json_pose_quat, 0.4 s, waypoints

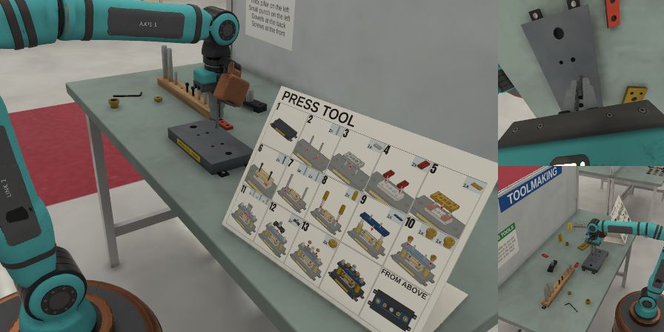R 514 -162 967, 0 1 -100, 92 -40 0, 9. Base. Camera -380 -830 1418, 74 47 -48, 55 -84 3
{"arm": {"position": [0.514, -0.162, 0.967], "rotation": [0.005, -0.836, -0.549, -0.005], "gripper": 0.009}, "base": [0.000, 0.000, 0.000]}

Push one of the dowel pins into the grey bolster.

{"arm": {"position": [0.486, -0.201, 0.952], "rotation": [0.002, -0.836, -0.549, 0.000], "gripper": 0.000}}
